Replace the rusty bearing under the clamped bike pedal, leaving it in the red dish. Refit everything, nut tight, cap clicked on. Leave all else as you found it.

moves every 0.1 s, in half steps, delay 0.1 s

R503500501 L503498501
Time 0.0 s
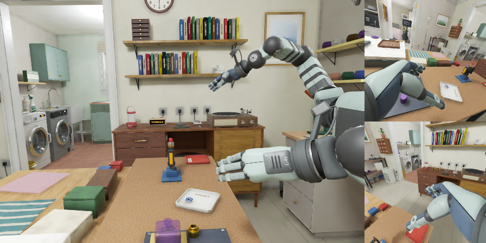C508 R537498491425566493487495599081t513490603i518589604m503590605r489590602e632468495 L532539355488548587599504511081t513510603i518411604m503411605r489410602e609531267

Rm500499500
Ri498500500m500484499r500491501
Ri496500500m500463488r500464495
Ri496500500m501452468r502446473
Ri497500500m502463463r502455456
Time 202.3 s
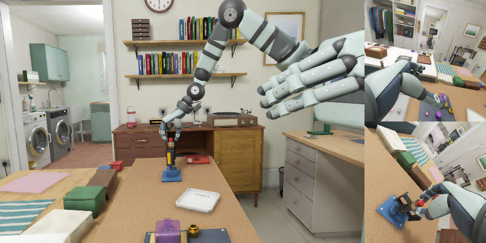C508 R491546457500600499400500497026t513520605i520559605m506558605r492534552e543441436 L534502311459548577589504545081t513510603i518411604m503411605r489410602e637494256

hold
Rr500500502
R502498501
R502492501
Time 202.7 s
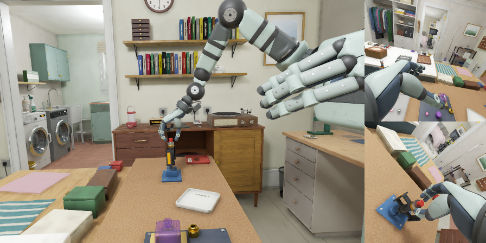C508 R491546457500600499400500497027t513519605i520559605m506559605r492534555e544441436 L534502311459548577589504545081t513510603i518411604m503411605r489410602e637494256

R500484502
R499478502499500506500
R503478503500500518500
R507482504499500529500
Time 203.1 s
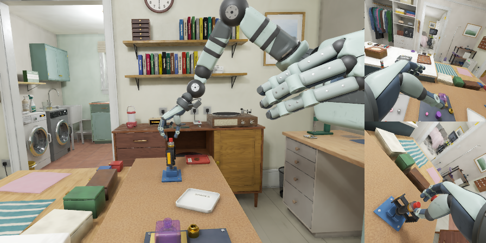C508 R490542457494600499400494497027t513519605i520559605m506559605r492534555e546438437 L534502311459548577589504545081t513510603i518411604m503411605r489410602e637494256

R507486504497500531500
R507488504499500531500
R507490504499500529500
R505492503499500521500
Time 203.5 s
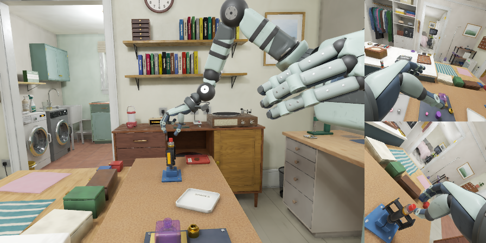C508 R491539457471596498404471497028t513519605i520559605m506559605r492534555e546439445 L534502311459548577589504545081t513510603i518411604m503411605r489410602e637494256

hold
hold
hold
R502500501
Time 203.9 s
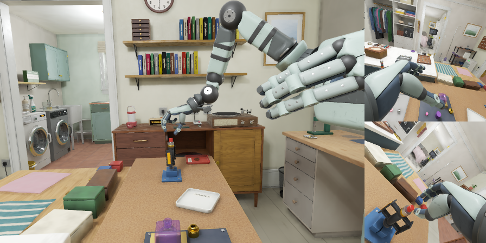C508 R491539457467594498406467497028t513519605i520559605m506559605r492534555e546439447 L534502311459548577589504545081t513510603i518411604m503411605r489410602e637494256

hold
Rt512505500i501510501m500504501r500500501
Rt534522493i502532497m500519503r500499513
Rt543539481i502550485m499548497r497521540
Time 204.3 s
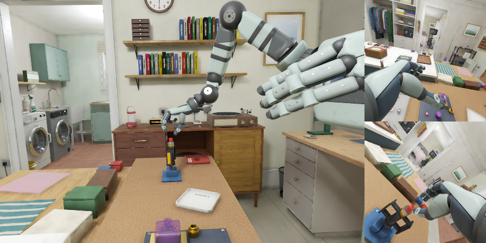C508 R491539457467594498406467497031t525524605i521570606m506564607r492533558e546439447 L534502312459548577589504545081t513510603i518411604m503411605r489410602e637494256

Rt532551467i501546480m498560483r494564540
Rt503552462i500529481m498546481r494583516
Rt491535473i500514488m499526482r496567492
Rt492515489i500504496m499506495
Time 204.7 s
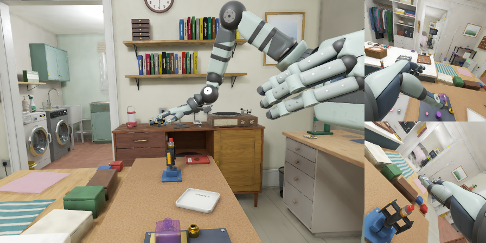C508 R491539457467594498406467497026t555582566i522616585m504624591r485609593e546439447 L534502311459548577589504545081t513510603i518411604m503411605r489410602e637494256

Rt500499501i497496505m499494505r500509493
Rt497488509i493470520m499462517r501485509
Rt489477511i492442523m500426502r504441510
Rt478467506i495435515m502422471r506420482
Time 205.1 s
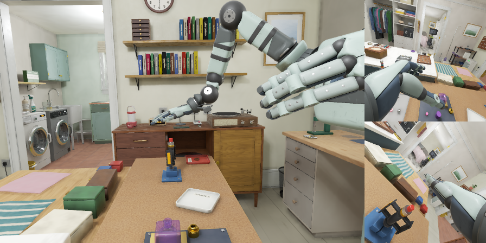C508 R491539457467594498406467497003t547575573i516592603m503588605r486597598e546439447 L534502311459548577589504545081t513510603i518411604m503411605r489410602e637494256

Rt472465496i499449502m502448461r505436461
Rt479475493i500474497r503471459
Rt488485495i500492498r501495479
Rt494493498i500497499m500499495
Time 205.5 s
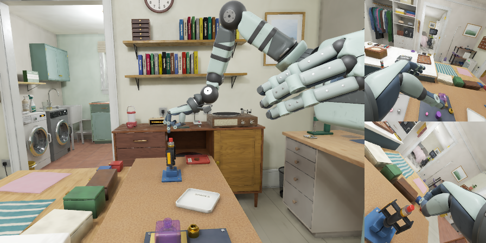C508 R491539457467594498406467497000t521541569i514544606m505537567r491533558e546439447 L534502311459548577589504545081t513510603i518411604m503411605r489410602e637494256

R502500501t497496499m500500495r500500497
R502508501i501496499
R502516501i501496499
R502520501
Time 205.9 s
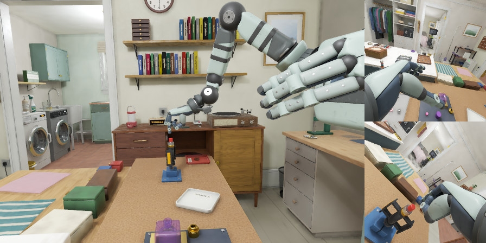C508 R491541457467594498406467497000t518538568i515540605m505537562r491534555e545441448 L534502311459548577589504545081t513510603i518411604m503411605r489410602e637494256

R502520501i499500500
R502516500i499501500
R502514500
R504514501
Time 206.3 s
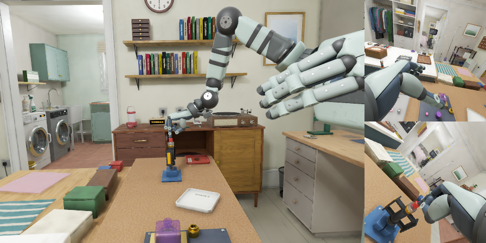C508 R491544457466594498406466497000t518538568i514540605m505537562r491533555e543444449 L534502311459548577589504545081t513510603i518411604m503411605r489410602e637494256

R504520501i500501501
R502524501i500502501
R502530501i500501500
R503532503i501496499
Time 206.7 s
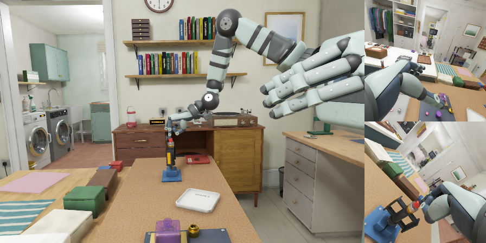C508 R491545457465594498406465497000t518538568i514543605m505537562r491533555e543445450 L535502311459548577589504545081t513510603i518411604m503411605r489410602e637494256

R505536503i500497499
Ri501493498
R503536503501500494500i501496499
Ri501494498
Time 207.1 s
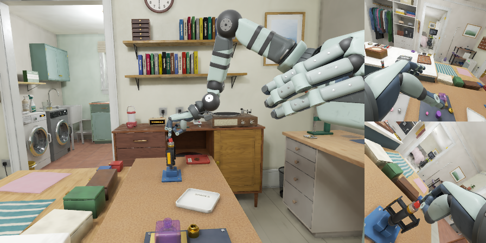C508 R491545457464593498407464497000t518538568i514543605m505537562r491533555e542446450 L535502311459548577589504545081t513510603i518411604m503411605r489410602e637494256

hold
Ri501494498
hold
R505534503
R503524503i501493497
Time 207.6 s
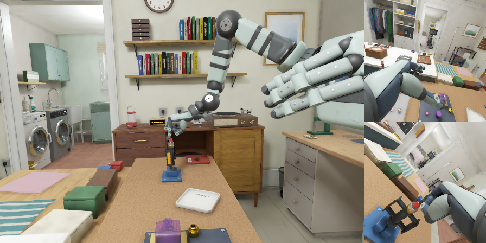C508 R491545457464593498407464497000t518538568i514543605m505537562r491533555e542446450 L535502311459548577589504545081t513510603i518411604m503411605r489410602e637494256

R503512503i501492497
R503496503
R505480503
R507470503i501493497
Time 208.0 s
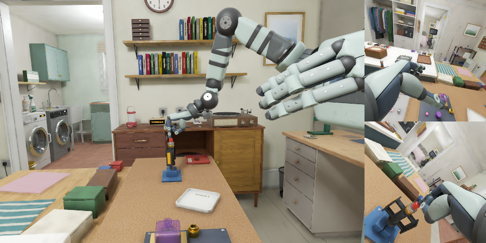C508 R490543457467594498406467497000t518537568i515537603m505537562r491533555e544443448 L534502311459548577589503545081t513510603i518411604m503411605r489410602e637494256

R506468501i500501500
R504480501i499504502
Ri499506502
hold
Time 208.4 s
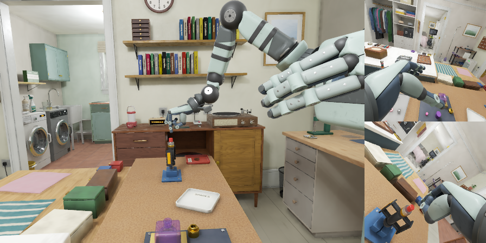C508 R491539457467594498406467497000t518537568i515539604m505537562r491533555e547439447 L535502311459548577589504545081t513510603i518411604m503411605r489410602e637494256

Ri500501501
hold
hold
R502508501
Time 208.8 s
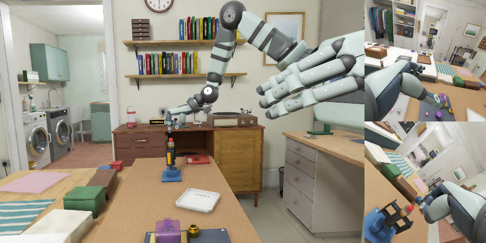C508 R491539457467594498406467497000t518537568i515540605m505537562r491533555e547439447 L534502311459548577589504545081t513510603i518411604m503411605r489410602e637494256

R502518501
R500522502
R500520502
R502516500
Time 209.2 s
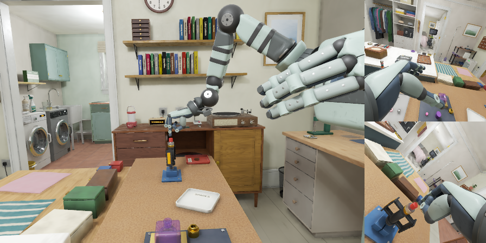C508 R491543458467594498406467497000t518537568i515540604m505537562r491533555e544443449 L534502311459548577589504545081t513510603i518411604m503411605r489410602e637494256

R504514499
R504514501i500499500
R505520503
R505524503
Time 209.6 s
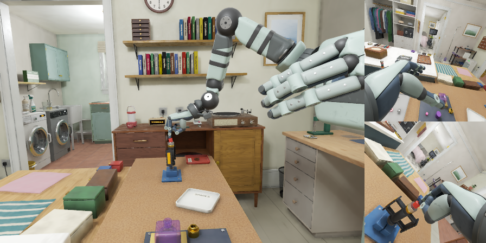C508 R491544457465594498406465497000t518537568i514542605m505537562r491533555e543445450 L535502311459548577589504545081t513510603i518411604m503411605r489410602e637494256

R505528503
R505532503
R505538503
R505542503i501496499
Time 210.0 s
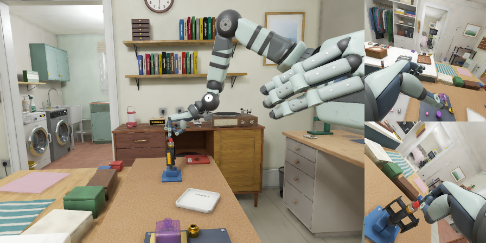C508 R491545457464593498407464497000t518537568i514543605m505537562r491533555e542446451 L535502311459548577589504545081t513510603i518411604m503411605r489410602e637494256

R505546505
Ri501494498
R493506504500500498500
Ri501493498
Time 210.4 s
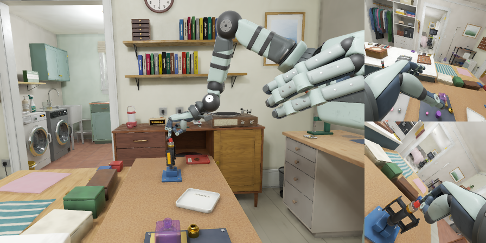C508 R491544457463593498407463497000t518537568i514542605m505537562r491533555e543446451 L535502311459548577589504545081t513510603i518411604m503411605r489410602e637494256

R495510503500500500500i501494498 L495500503
hold
Ri500498499
Ri500498499
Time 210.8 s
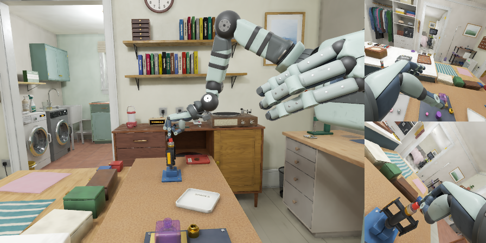C508 R489545458463593498407463497000t518537568i515538604m505537562r491533555e543446451 L534502311459548577589504545081t513510603i518411604m503411605r489410602e637494256

R503506503i500499500
R501504504
hold
R502500501
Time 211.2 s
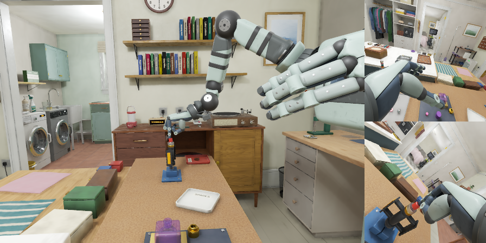C508 R489544458463593498407463497000t518537568i515537604m505537562r491533555e543445451 L534502311459548577589504545081t513510603i518411604m503411605r489410602e637494256

hold
R502502501
R503500503500500498500
R504498501501500494500
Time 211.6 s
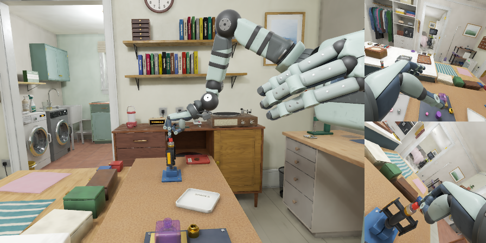C508 R489544458464593498407464497000t518537568i515537604m505537562r491533555e543445451 L534502311459548577589504545081t513510603i518411604m503411605r489410602e637494256

R506494501500500492500i500501500
R510488500
R512486497
hold
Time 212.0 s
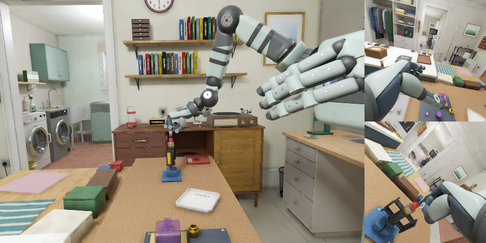C508 R491542457467594498406467497000t518537568i515537604m505537562r491533555e545442448 L534502311459548577589504545081t513510603i518411604m503411605r489410602e637494256

hold
hold
hold
hold
hold
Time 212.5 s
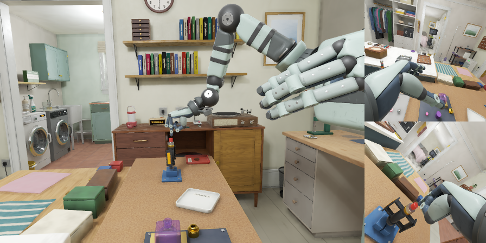C508 R491542457467594498406467497000t518537568i515537604m505537562r491533555e545441448 L534502311459548577589504545081t513510603i518411604m503411605r489410602e637494256

R502500501496500507500
R502502501491500512500
R501506504489500515500
R501504504491500514500
